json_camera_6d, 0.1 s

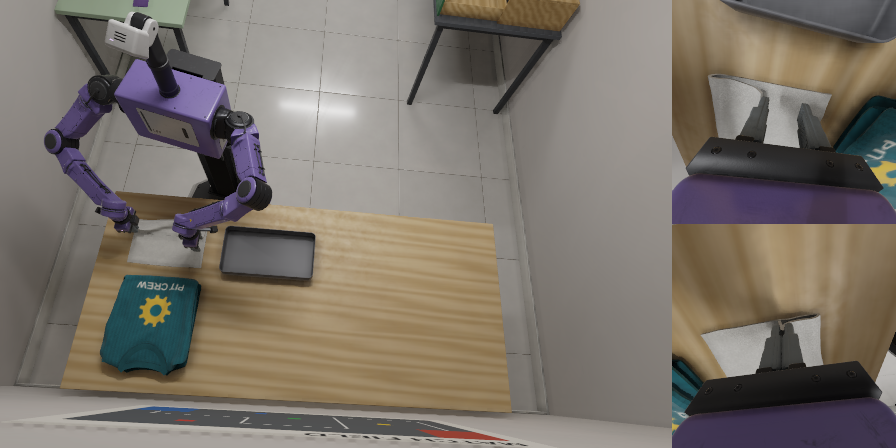R -832 19 1680, -10 37 92, 4 -93 37, 5. L -561 79 1651, -10 37 92, -4 93 -38, 42. Base. Camera 2479, 10 -37 -92
{"right": {"position": [-0.832, 0.019, 1.680], "rotation": [-0.994, -0.074, -0.078, 0.040, -0.927, 0.373], "gripper": 0.005}, "left": {"position": [-0.561, 0.079, 1.651], "rotation": [0.994, 0.070, 0.079, -0.035, 0.926, -0.377], "gripper": 0.042}, "base": [0.000, 0.000, 0.000]}

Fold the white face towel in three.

{"right": {"position": [-0.832, 0.021, 1.681], "rotation": [-0.994, -0.074, -0.078, 0.039, -0.926, 0.375], "gripper": 0.006}, "left": {"position": [-0.561, 0.079, 1.652], "rotation": [0.994, 0.070, 0.078, -0.036, 0.926, -0.377], "gripper": 0.042}, "base": [0.000, 0.000, 0.000]}
